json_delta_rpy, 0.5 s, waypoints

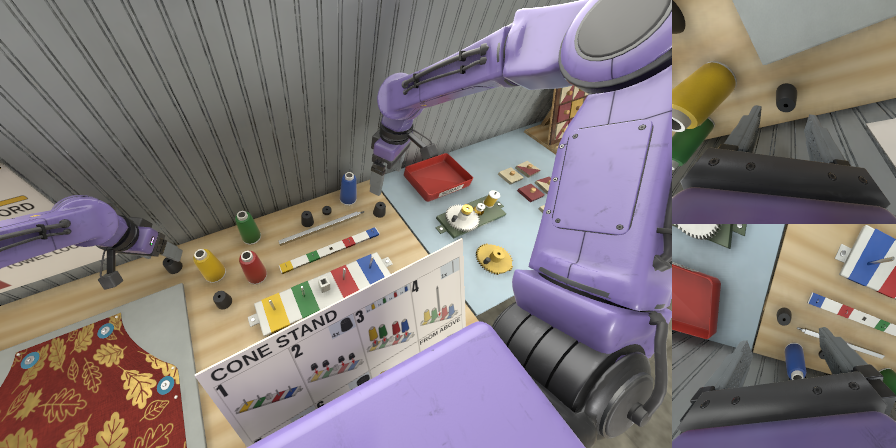R 520 -359 144, 0 0 -100, -50 87 0, 94. L 586 205 70, 22 -13 -97, 51 86 0, 62. Base. Head -25 54. Camera 117 -31 636, 53 -25 -81, -42 -91 0

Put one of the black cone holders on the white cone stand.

{"right": {"position": {"x": 0.0, "y": -0.1, "z": 0.0}}, "left": {"position": {"x": -1.7, "y": 1.9, "z": -46.8}}}
